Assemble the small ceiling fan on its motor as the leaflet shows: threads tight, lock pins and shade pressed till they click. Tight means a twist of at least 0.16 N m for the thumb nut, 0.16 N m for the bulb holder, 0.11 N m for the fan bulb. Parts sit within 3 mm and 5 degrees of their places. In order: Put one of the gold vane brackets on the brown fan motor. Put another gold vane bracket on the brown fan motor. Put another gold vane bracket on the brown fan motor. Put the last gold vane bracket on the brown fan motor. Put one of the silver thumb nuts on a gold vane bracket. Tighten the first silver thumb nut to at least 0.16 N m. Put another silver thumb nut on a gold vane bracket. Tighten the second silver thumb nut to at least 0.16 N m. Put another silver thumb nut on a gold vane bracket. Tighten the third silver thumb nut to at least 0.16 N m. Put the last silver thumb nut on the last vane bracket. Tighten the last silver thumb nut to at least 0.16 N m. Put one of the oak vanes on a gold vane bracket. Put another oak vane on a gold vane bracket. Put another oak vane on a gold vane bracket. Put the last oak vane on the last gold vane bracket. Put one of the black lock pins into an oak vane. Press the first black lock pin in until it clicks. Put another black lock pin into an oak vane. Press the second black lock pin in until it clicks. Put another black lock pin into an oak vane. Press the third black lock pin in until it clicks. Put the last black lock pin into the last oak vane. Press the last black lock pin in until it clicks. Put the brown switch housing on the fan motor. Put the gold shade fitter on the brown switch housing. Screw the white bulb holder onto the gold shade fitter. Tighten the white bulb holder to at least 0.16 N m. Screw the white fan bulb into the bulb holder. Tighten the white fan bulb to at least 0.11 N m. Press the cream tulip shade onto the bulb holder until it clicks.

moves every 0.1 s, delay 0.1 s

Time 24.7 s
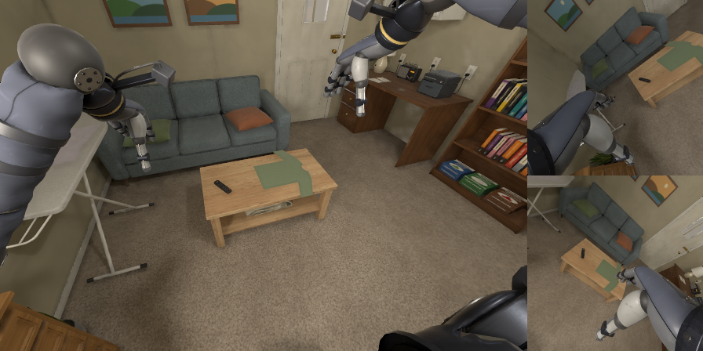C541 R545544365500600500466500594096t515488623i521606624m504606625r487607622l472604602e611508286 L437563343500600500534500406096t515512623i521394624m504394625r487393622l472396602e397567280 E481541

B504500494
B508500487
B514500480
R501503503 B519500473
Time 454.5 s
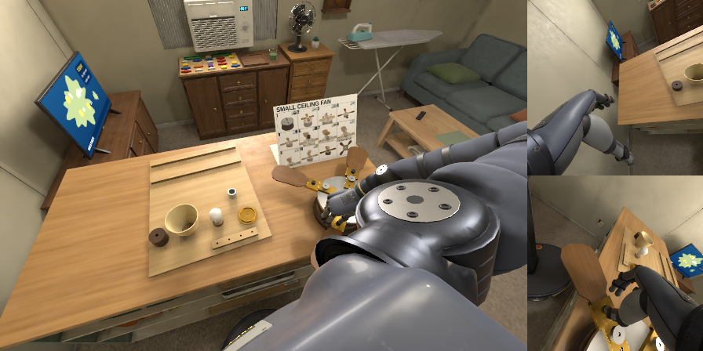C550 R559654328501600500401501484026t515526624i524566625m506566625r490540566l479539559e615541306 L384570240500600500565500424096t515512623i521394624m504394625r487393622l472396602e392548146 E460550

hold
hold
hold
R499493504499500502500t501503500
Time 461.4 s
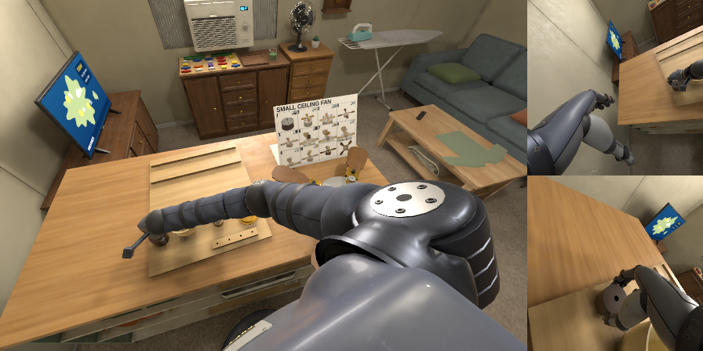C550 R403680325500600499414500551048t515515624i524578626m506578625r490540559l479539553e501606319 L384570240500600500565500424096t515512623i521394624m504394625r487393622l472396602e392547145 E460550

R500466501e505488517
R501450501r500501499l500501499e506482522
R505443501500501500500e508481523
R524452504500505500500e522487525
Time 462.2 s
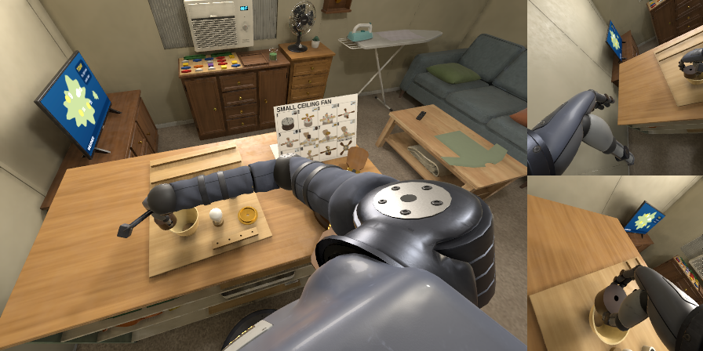C550 R422649329499600500423499564048t515515624i524577626m506578625r490542556l478541551e517599335 L384570240500600500565500424096t515512623i521394624m504394625r487393622l472396602e392547145 E460550

R560489519500516499500e548494512
R552489530500518499500e541489511
R544489543500519499500e536487509
R542491548499519499500e534486508
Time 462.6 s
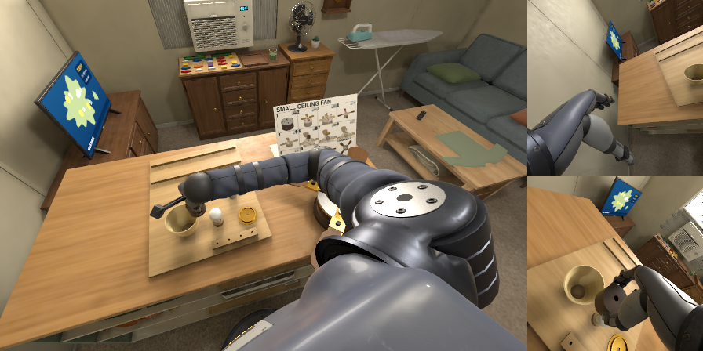C550 R446643340499600500441499581048t515515624i524577626m506578625r490542556l478541551e538598340 L384570240500600500565500424096t515512623i521394624m504394625r487393622l472396602e392547145 E460550

R543492548499517499500e535485506
R546493546500515499500e537484504
R548494542500514500500e539482502
R551495538500513500500e541481499
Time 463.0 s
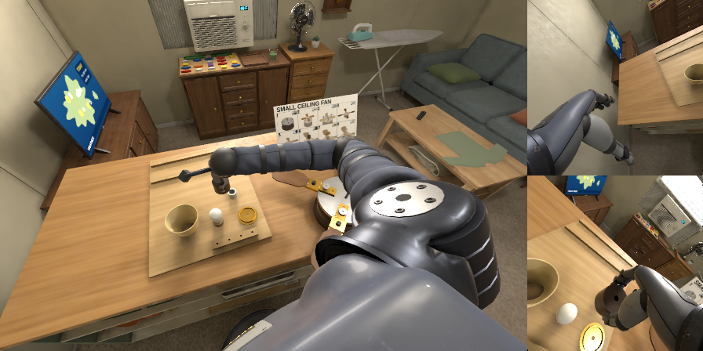C550 R465640360500600499462500593048t515515624i524577626m506578625r490542556l478541551e554591343 L384570240500600500565500424096t515512623i521394624m504394625r487393622l472396602e392547145 E460550

R553495535501511499500e542480496
R556496528501510499500e544477493
R559496522500510500500e545473490
R562496516500510500500e546469487
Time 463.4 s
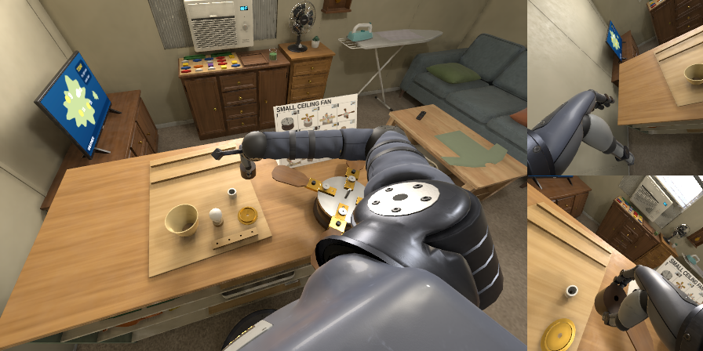C550 R488637374500600500479500598048t515515624i524577626m506578625r490542556l478541551e572583341 L384570240500600500565500424096t515512623i521394624m504394625r487393622l472396602e392547145 E460550

R563497512500510500500
R563497508500510500500
R563497504500510500500
R564497499500510499500
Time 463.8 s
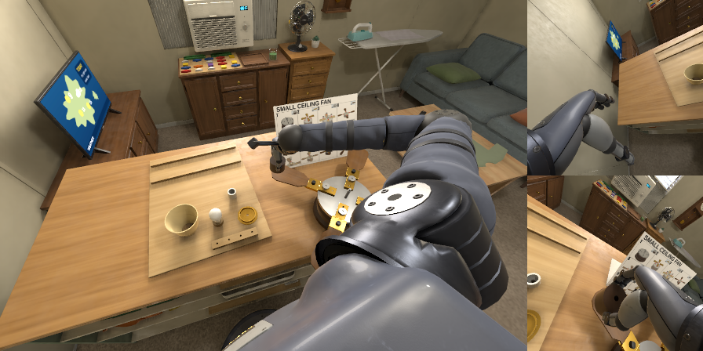C550 R516635379499600500494500600048t515515624i524577626m506578625r490542556l478541551e591568334 L384569240500600500565500424096t515512623i521394624m504394625r487393622l472396602e392548145 E460550

R564498495500510499500
R563498490499510500500
R562498486499510500500
R560499481500511500500
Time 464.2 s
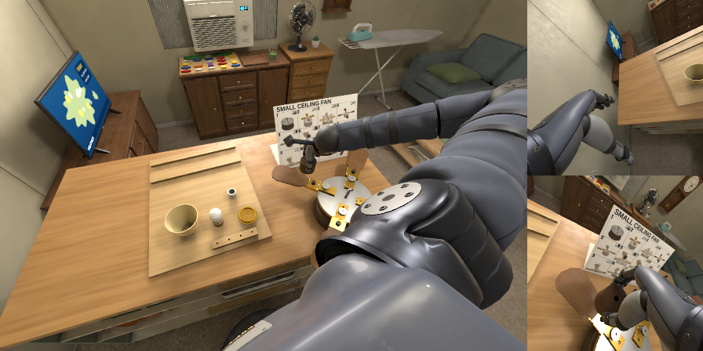C550 R543634376499600500509500600048t515515624i524577626m506578625r490542556l478541551e604547324 L384569240500600500565500424096t515512623i521394624m504394625r487393622l472396602e392548145 E460550

R559500476500511500500e510460472
R556501471500512499500
R551504468500513499500
R537509473500510500500
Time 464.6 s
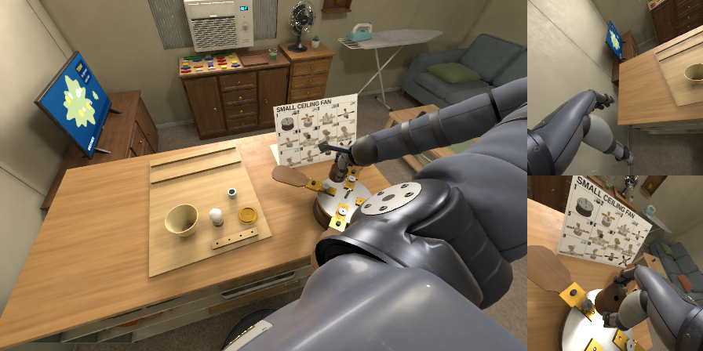C550 R569634366500600500526500597048t515515624i524577626m506578625r490542556l478541551e608530312 L384570240500600500565500424096t515512623i521394624m504394625r487393622l472396602e392547145 E460550

R522511482500507500500
R512510490
R506507495499502499500
R503503498
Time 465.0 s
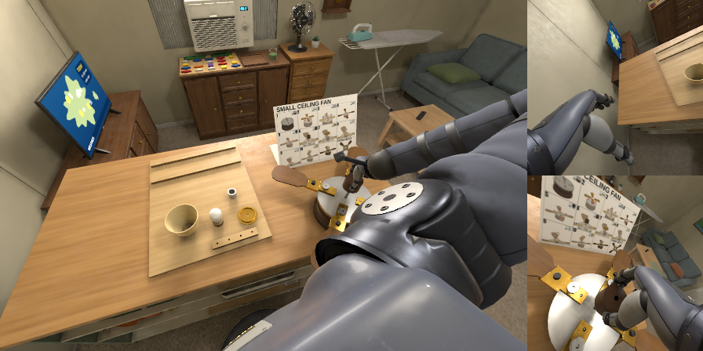C550 R578638358500600501535500594048t515515624i524577626m506578625r490542556l478541551e610526308 L384570240500600500565500424096t515512623i521394624m504394625r487393622l472396602e392547145 E460550

R501501499
hold
hold
hold
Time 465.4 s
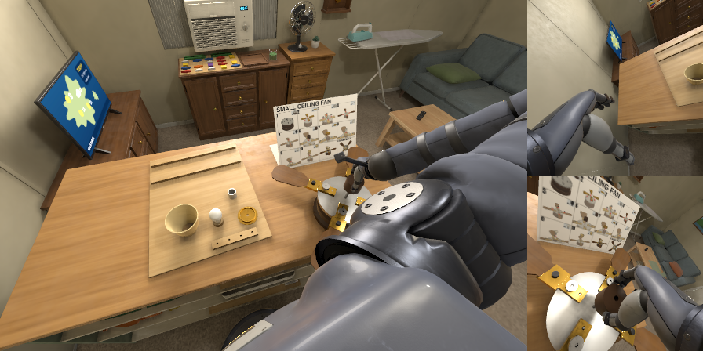C550 R578638358500600500535500594048t515515624i524577626m506578625r490542556l478541551e610526308 L384570240500600500565500424096t515512623i521394624m504394625r487393622l472396602e392547145 E460550

hold
R498503500500500501500
R497504499
R498504499
R499504499
